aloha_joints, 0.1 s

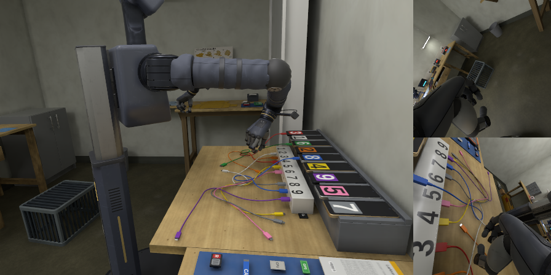R joints 87 35 -111 85 -64 95 24, 440 -204 69, -6 17 -98, -94 -33 0, 7, tips 17 31 106, 18 63 108, 6 43 74, -10 40 66, -22 40 59. L joints 111 63 -129 111 -95 106 -28, 389 412 147, -19 -7 -98, 34 -94 0, 7, tips 18 -32 107, 18 -62 108, 7 -44 74, -10 -40 66, -21 -39 59. Torso joints 710. Base. Camera -198 -1008 432, 44 86 -28, 88 -47 -5
[1.931, 1.094, -2.245, 1.940, -1.656, 1.848, -0.497, 0.07, 0.018, -0.032, 0.107, 0.018, -0.062, 0.108, 0.007, -0.044, 0.074, -0.010, -0.040, 0.066, -0.021, -0.039, 0.059, 1.515, 0.604, -1.946, 1.485, -1.124, 1.659, 0.420, 0.07, 0.017, 0.031, 0.106, 0.018, 0.063, 0.108, 0.006, 0.043, 0.074, -0.010, 0.040, 0.066, -0.022, 0.040, 0.059, 0.710, 0.000, 0.000, 0.000]

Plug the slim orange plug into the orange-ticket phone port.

[1.931, 1.093, -2.244, 1.938, -1.656, 1.848, -0.498, 0.07, 0.017, -0.031, 0.107, 0.017, -0.063, 0.108, 0.007, -0.044, 0.074, -0.010, -0.040, 0.066, -0.021, -0.039, 0.058, 1.483, 0.676, -1.943, 1.579, -1.100, 1.567, 0.559, 0.08, 0.017, 0.031, 0.107, 0.018, 0.062, 0.108, 0.006, 0.044, 0.074, -0.010, 0.040, 0.065, -0.021, 0.040, 0.058, 0.710, 0.000, 0.000, 0.000]
